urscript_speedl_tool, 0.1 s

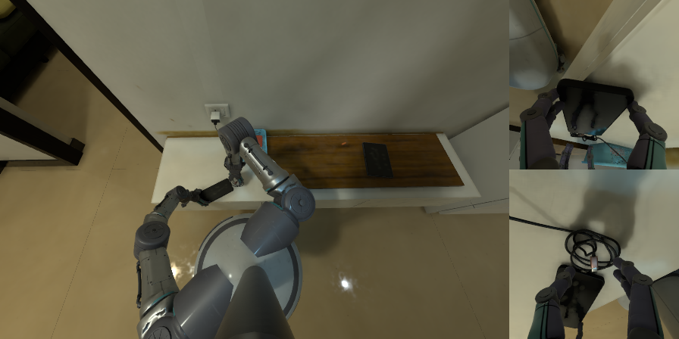R -93 790 302, -7 100 -4, 82 3 -57, 42, tips 0 -27 100, 8 26 100, -8 27 101. L -248 817 222, 37 91 20, -56 4 83, 69, tips 0 41 96, 8 -41 97, -8 -37 97. Camera 831, 0 91 41, 100 0 0

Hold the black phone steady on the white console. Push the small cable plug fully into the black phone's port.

speedl(in_tool([0.000, 0.000, 0.000, 0.00, 0.00, 0.00]), a=5) # right
rq_move(0) # right
set_thumb([0.000, 0.000, 0.000]) # right
set_index([0.000, 0.000, 0.000]) # right
set_middle([0.000, 0.000, 0.000]) # right
speedl(in_tool([0.000, 0.000, 0.000, 0.00, 0.00, 0.00]), a=5) # left
rq_move(89) # left
set_thumb([0.000, 0.000, 0.000]) # left
set_index([0.000, 0.000, 0.000]) # left
set_middle([0.000, 0.000, 0.000]) # left
